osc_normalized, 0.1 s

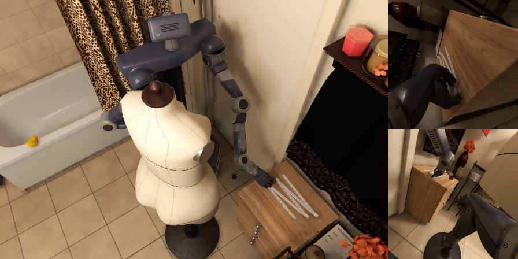R 280 -99 664, 30 27 -92, 92 17 35, 96, tips 15 -12 123, 21 106 124, 4 106 125, -13 107 122, -28 104 102. L 646 183 591, 5 53 -84, -100 1 -5, 34, tips 15 -21 124, 20 -71 125, 4 -68 125, -12 -70 122, -28 -71 109. Camera 1102 -469 2209, -51 26 -82, 53 85 -7

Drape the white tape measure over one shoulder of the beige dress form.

[0.000, 0.000, 0.000, 0.000, 0.000, 0.000, -1.00, 0.000, 0.000, 0.000, 0.000, 0.000, 0.000, 0.000, 0.000, 0.000, 0.000, 0.000, 0.000, 0.000, 0.000, 0.000, 0.001, 0.005, -0.007, 0.000, 0.000, 0.000, 0.47, -0.004, -0.008, 0.000, 0.000, 0.000, 0.000, 0.000, 0.011, 0.000, 0.000, 0.011, 0.000, 0.000, 0.011, 0.000]
